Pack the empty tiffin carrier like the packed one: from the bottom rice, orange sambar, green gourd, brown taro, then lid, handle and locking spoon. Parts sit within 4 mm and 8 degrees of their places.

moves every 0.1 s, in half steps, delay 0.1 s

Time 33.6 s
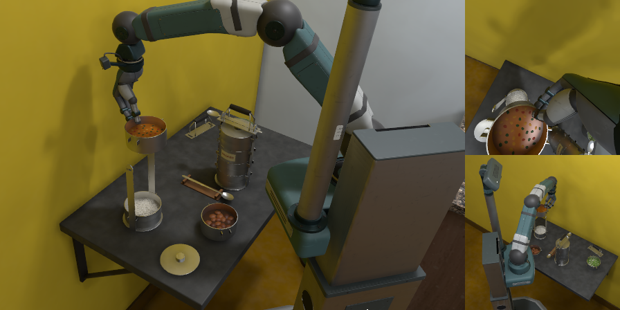C537 R450663500540580455447560560004t515534624i521552625m504552624e531584486

R501498502
hold
hold
hold
R488508491499494503500
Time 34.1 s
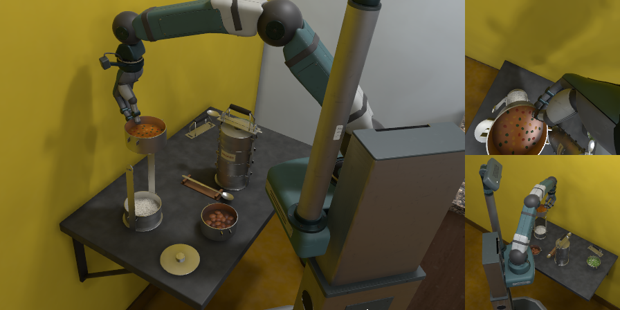C537 R450663500540580455447560560004t515534624i521552625m504552624e531585486

R478518482500488504500
R478528482500490504500
R488532491499494503500
R496534498
R499536498
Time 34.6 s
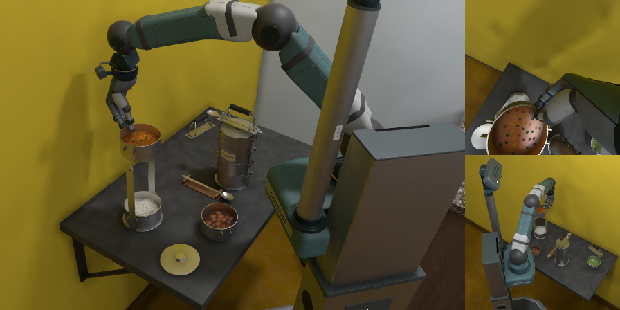C537 R446669497540581458442558557004t515534624i521552625m504552624e528588485

R499538498
R500540500
R501538502
R501540502
R502552499
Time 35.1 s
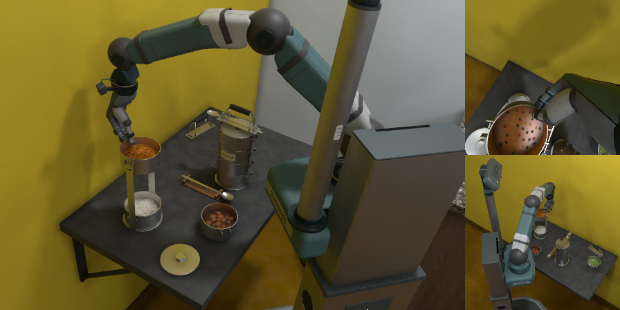C537 R446680497540581458442558557003t515534624i521552625m504552624e525591486

R502568499
R500580500
R500588500
R500588500
R500582500
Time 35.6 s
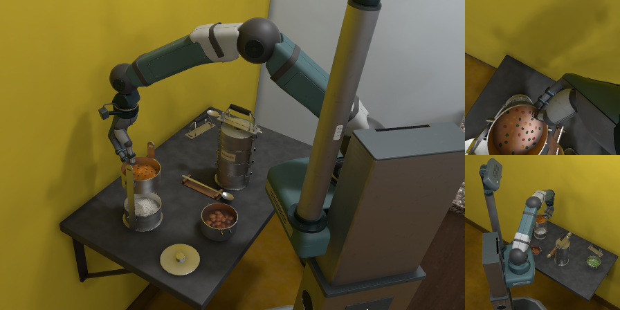C537 R446699497540581458442558557003t515534624i521552625m504552624e519599487

R500564500
R500544500
R502528499
R500520500
hold
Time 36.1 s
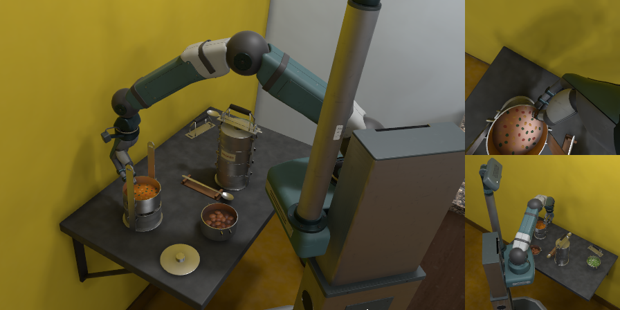C537 R446713497540581458442558557004t515534624i521552625m504552624e516605488

R501502502
hold
Rt499510497m500497499
hold
hold
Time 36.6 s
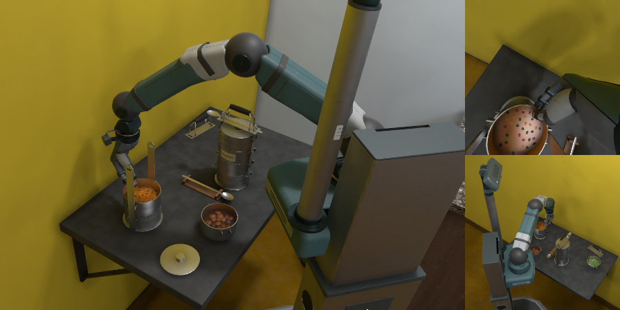C537 R446714497540581458442558557003t515534624i521552625m504553624e516605488

Rt500508498i500498499
Rt500506498m501498499
Rt500505498i500498499
Rt500504498
Rt500504499m500498499
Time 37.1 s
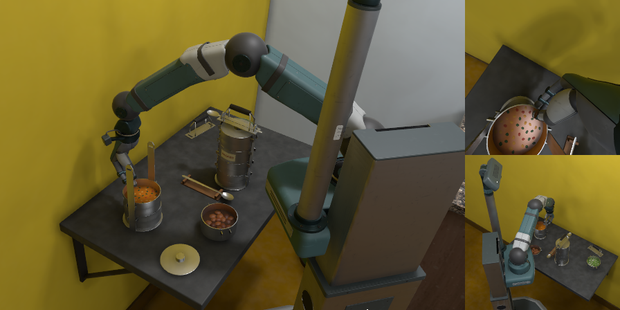C537 R446714497540581458442558557005t515534624i521553625m504553625e516605488

R500498500t500504499i500498499
Rt500504499
R500498500500500500500m500499500
R502500499t500503500i500499500
Rt500501500m500499500
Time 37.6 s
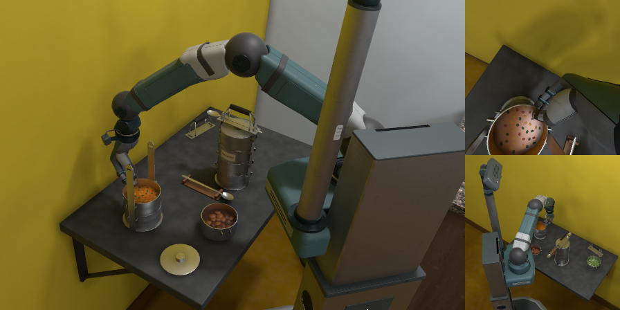C537 R445714497540581458442558557005t515533624i521553625m504553625e516605488

Rt500499500i500501500m500501500
Rt500497500i500503500m500503500
Rt500495500i500506500m500506500
Rt500487500i500518500m500514500
Rt500492500i500515500m500514500
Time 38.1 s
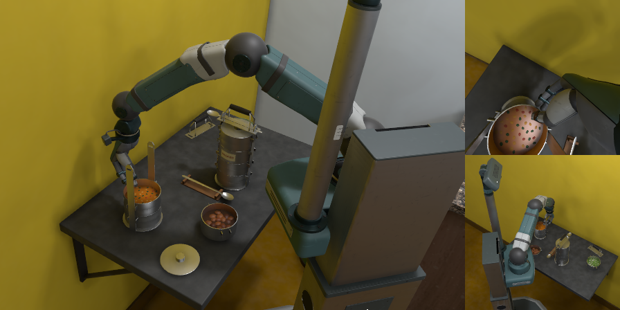C537 R446714497540581458442558557017t515527624i521560625m504559625e516605488

Rt500496500
Rm500505500
hold
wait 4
R500496500
R500476500
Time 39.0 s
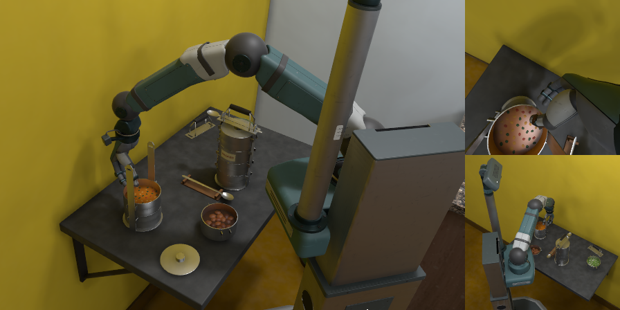C537 R446714497540581458442558557032t515523624i521570625m504570625e516605488

R500452500
R499428503500502500500
R498410508499504498500
R496392514499506498500
R497384520498508497500
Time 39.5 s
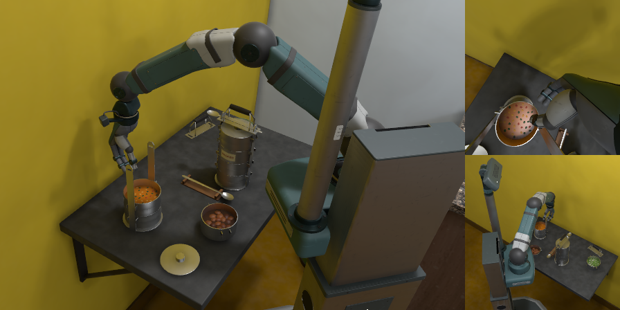C537 R445695498539581457443558558032t515523624i521571625m504570625e521597487

R511390540499512494500
R529410564499514494500
R550448589499514494500
R565484603497514495500
R570514607497514495500
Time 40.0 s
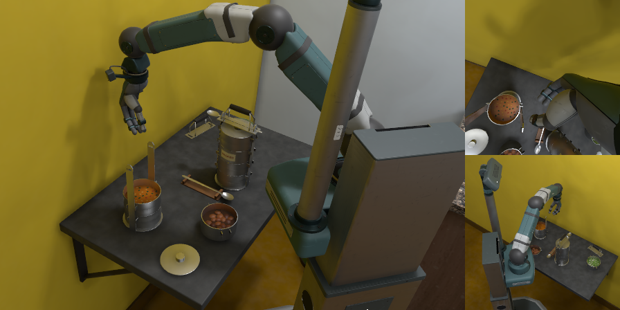C537 R454676516537579451453561564032t515523624i521571625m504570625e530589494

R569528606498514497500
R571538605498514497500
R572542602498514497500
R572546599499512498500
R570546598499512498500
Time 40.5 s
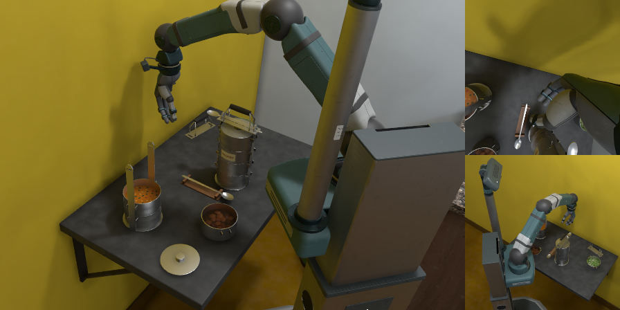C537 R475687545532577445464564568032t515523624i521571625m504570625e536590507

R570546598499512498500
R571548600497514499500
R570546598497514499500
R571546597500514500500
R572544599501512502500
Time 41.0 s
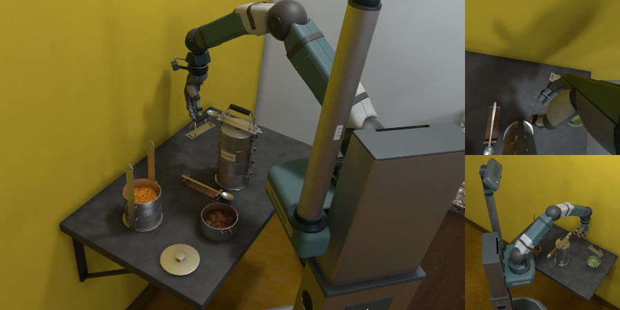C537 R491698568527575440473566570032t515523624i521571625m504570625e542597523

R572544599501514502500
R571542597502514503500
R574542598504514502500
R575540596505514504500
R573538592506514503500
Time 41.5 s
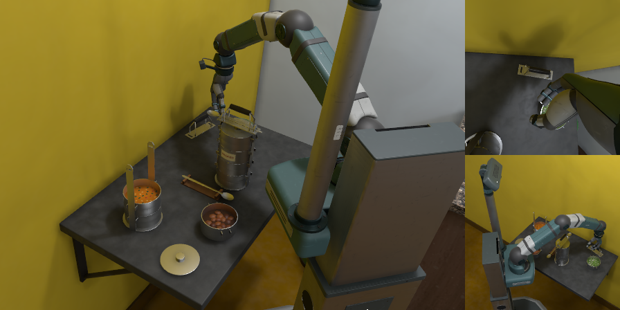C537 R511709593518577439481564575032t515523624i521571625m504570625e550609537

R563534584506512503500
R554528571506510503500
R539520552
R527514535503504501500
R514508517
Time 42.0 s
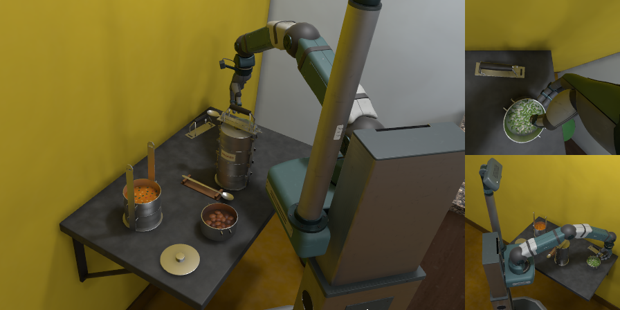C537 R523716610511580440485561578032t515523624i521571625m504570625e557619545

R506502506
hold
hold
hold
R497516499
R497532499
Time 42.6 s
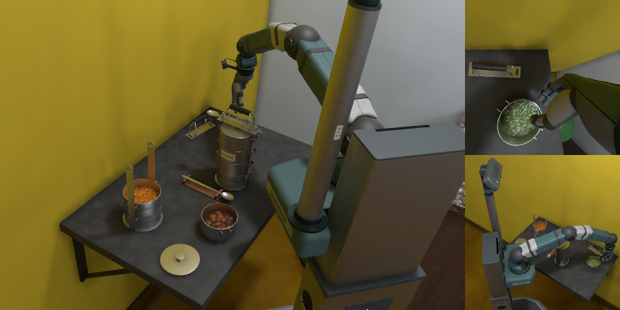C537 R524716611511580441486560578032t515523624i521571625m504570625e557620546

R497542499
R500544500
R500540500
R502536499
R500520500
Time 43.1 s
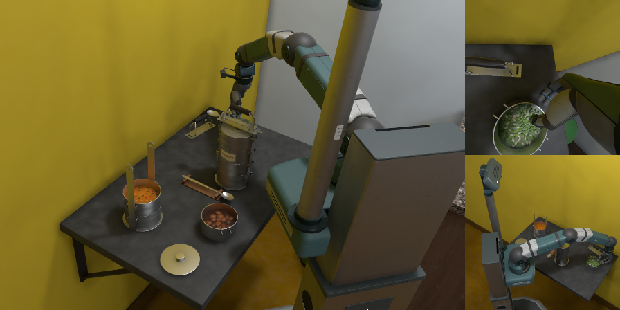C537 R523727611511580440486561578032t515523624i521571625m504570625e556627547

R500508500
hold
hold
Rt500506500i500496500m500496500
hold
Rt500506500m500496500
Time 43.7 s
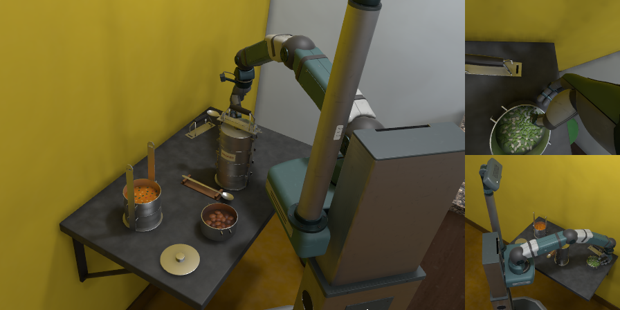C537 R523728611511580441486560578026t515527624i521568625m504567625e556628547

Rt500505500i500496500m500496500
Rt500504500i500496500m500496500
Rt500504500i500496500m500496500
Rt500504500i500496500m500496500
Rt500504500i500496500m500496500
Rt500504500i500496500m500496500
Rt500505500i500496500m500495500
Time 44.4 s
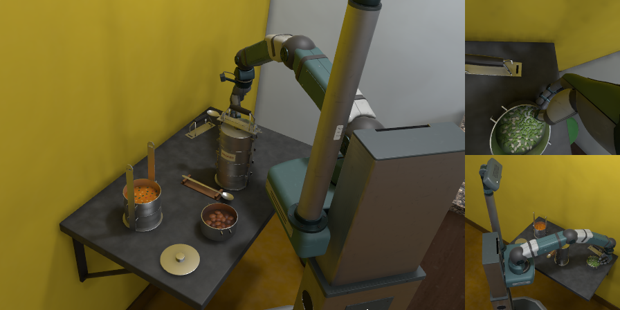C537 R523728611511580441486560578010t515535625i521561625m504560625e556628547

Rt500501500i500496500m500495500
Rt500499500i500496500m500501500
Ri500495500
Rt500503499i500499500m500499499
Rt501508498i500498499m500496499
Rt501513497i500496498m500495499
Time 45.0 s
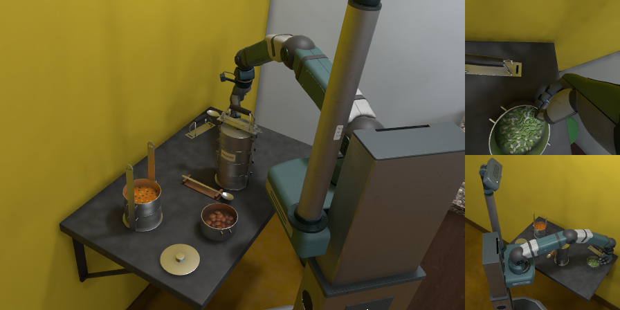C537 R523728611511580441486560578006t515535625i521556626m504557625e556628547

Rt501514496i499494497m500496499
Rt501512496m500495498
Rt501509497i499493497m500494498
Ri500492497
hold
